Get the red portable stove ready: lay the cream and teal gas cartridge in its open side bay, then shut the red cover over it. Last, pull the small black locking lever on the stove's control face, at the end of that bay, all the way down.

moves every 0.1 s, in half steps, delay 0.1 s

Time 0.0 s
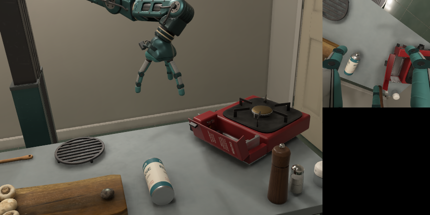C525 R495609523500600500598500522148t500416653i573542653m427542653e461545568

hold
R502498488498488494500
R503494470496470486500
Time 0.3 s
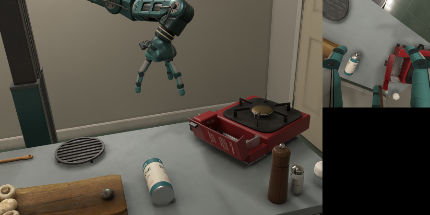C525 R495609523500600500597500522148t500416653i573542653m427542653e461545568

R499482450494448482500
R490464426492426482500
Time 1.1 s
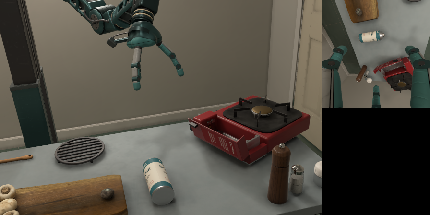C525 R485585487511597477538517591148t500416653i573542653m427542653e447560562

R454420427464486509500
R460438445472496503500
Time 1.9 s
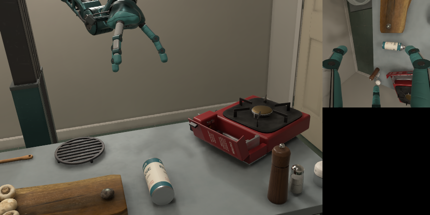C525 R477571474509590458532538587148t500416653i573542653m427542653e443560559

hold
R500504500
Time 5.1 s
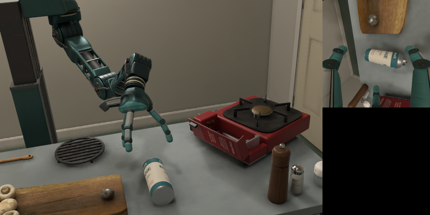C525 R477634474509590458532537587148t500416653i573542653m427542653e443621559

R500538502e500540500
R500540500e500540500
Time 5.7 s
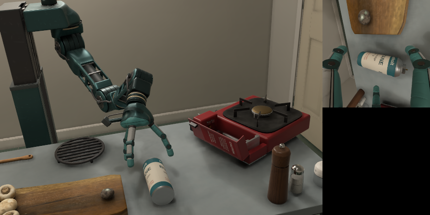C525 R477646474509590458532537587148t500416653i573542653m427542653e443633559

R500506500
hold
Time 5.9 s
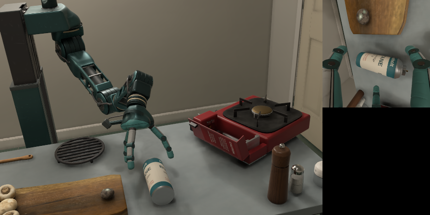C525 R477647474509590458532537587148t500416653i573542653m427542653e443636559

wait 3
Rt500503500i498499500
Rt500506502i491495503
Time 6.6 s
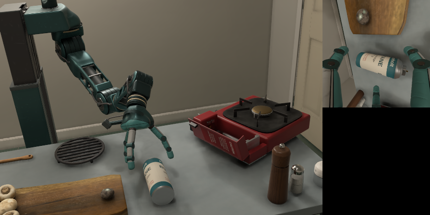C525 R477647474509590458532537587145t500420654i568539654m427542653e443636559

Rt500525504i483490503
Rt500518502i483490502
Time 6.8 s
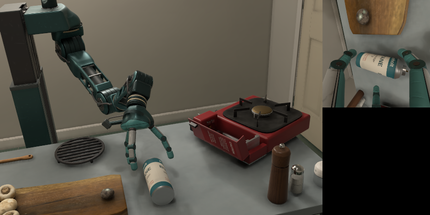C525 R477647474509590458532537587119t500443659i554531657m427542653e443636559

Rt500515500i483490501
Rt500511499i483490499
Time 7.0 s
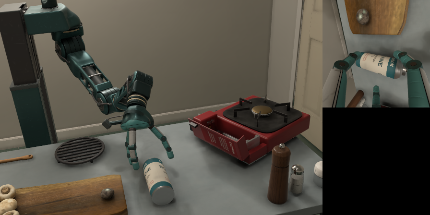C525 R477647474509590458532537587108t500451660i547527658m427542653e443636559

Rt500507498i487492498
Rt500507498i490494498
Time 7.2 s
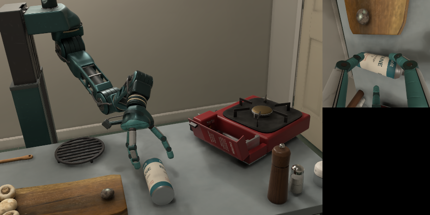C525 R477647474509590458532537587095t500458659i536521658m427542653e443636559

Rt500508497i492496497
Rt500509496i494496497
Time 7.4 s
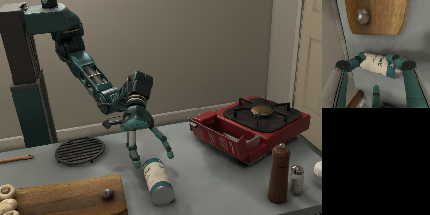C525 R477647474509590458532537587088t500462658i531518656m427542653e443636559

R500502500t500509495i495497497
R502516494i496498498
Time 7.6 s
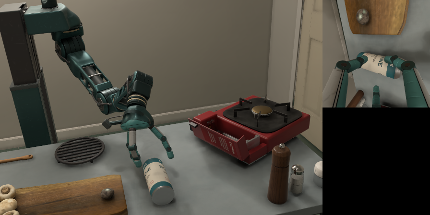C525 R477647474509590458532537587081t500468655i527515654m427542653e443636559

R504534488
R503548480
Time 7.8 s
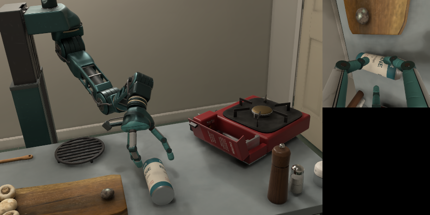C525 R477650473509590458532538587077t500472652i524514653m427542653e443636559

R505552476
R503546480
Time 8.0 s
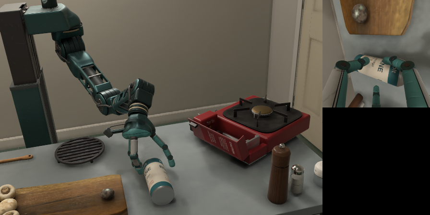C525 R478656470509590458532537587076t500473652i524514653m427542653e442636558

R504534486
R502520492
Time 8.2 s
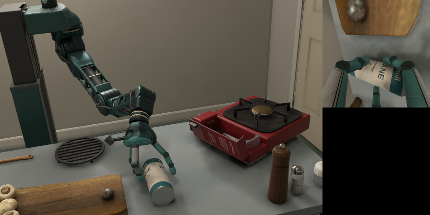C525 R478659469509590458532537587076t500473652i524514653m427542653e442636558

R502510494
hold
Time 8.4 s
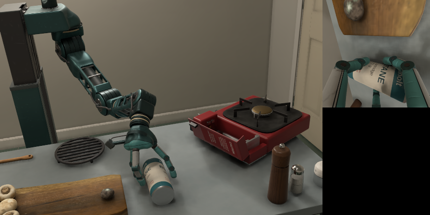C525 R478661468509590458532537587076t500473652i524514653m427542653e442636558

R500502500
hold
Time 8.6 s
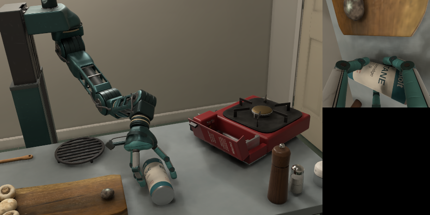C525 R478662467509590458532537587076t500473652i524514653m427542653e442636558

hold
Rt500510500i492495499m502499499
Rt500516498i487493496m511494503
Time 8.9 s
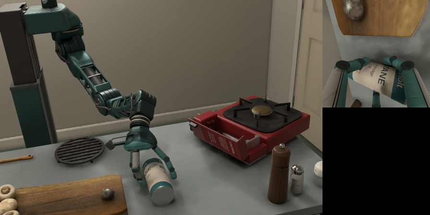C525 R478662467509590458532537587075t500473652i524514653m427542653e442636558

Rt500518495i485491493m517490505
Rt500519493i485492492m517490504
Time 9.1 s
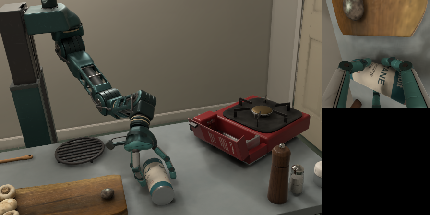C525 R478662468509590458532537587057t500484651i515509651m433539654e442636558

Rt500518492i486492492m517490503
Rt500516494i486492491m517490503
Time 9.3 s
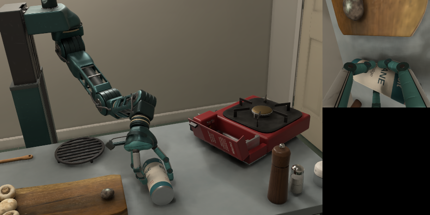C525 R478662468509590458532537587046t500491649i510506648m437536655e442636558

Rt500515495i487492490
Rt500515494i487493491
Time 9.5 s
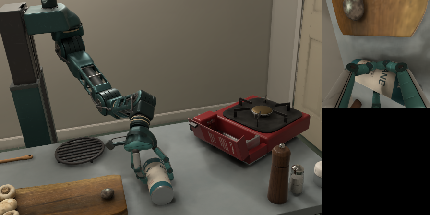C525 R478662467509590458532538587041t500495648i507504646m436537655e442636558

Rt500517491i488493492
Rm519489503
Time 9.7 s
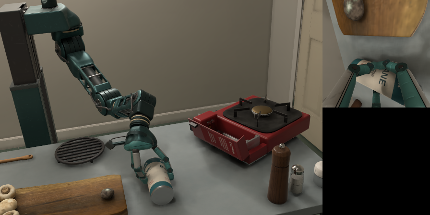C525 R478661468509590458532538587041t500496650i507504646m436537655e442636558

Ri488493492
hold
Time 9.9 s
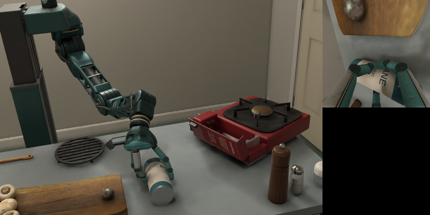C525 R478661468509590458532537587041t500497650i507504647m435537655e442636558

R500500500
R500492500
R500482500
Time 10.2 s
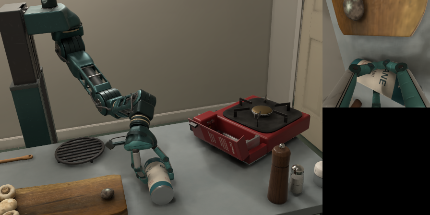C525 R478661468509590458532537587041t500497650i508504647m435537655e442636558

R500468498
R500460500
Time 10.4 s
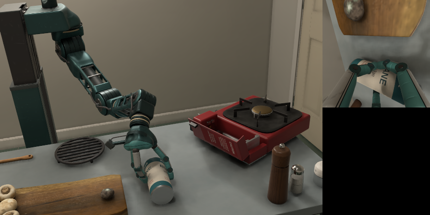C525 R478661468509590458532537587041t500497650i508504647m435537655e442636558

R498468502
hold
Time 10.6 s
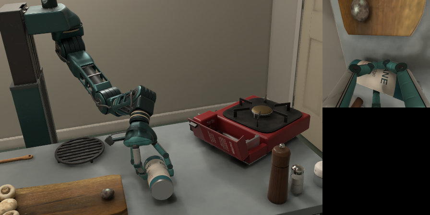C525 R478657467509590458532538587041t500497650i508504647m436537655e442634557

R500494500500500498500
hold
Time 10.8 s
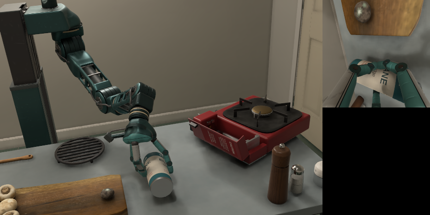C525 R478655468509590458532537587041t500497650i508504647m436537655e443634557

R500494500
R506478506
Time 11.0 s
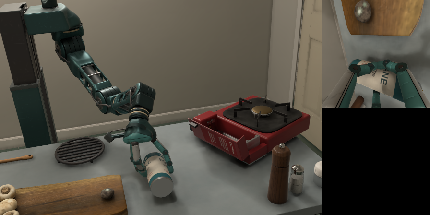C525 R478655467509590458532537587041t500497650i508504647m435537655e442634557

R512458512500498500500
R520434515500496500500
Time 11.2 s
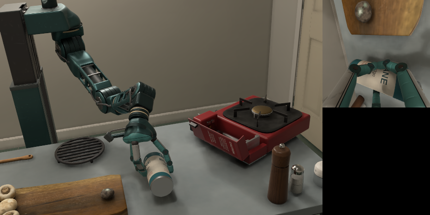C525 R478654468509590458532537587041t500497650i508504647m436537655e443633557

R529422521500494498500
R543414531502492498500
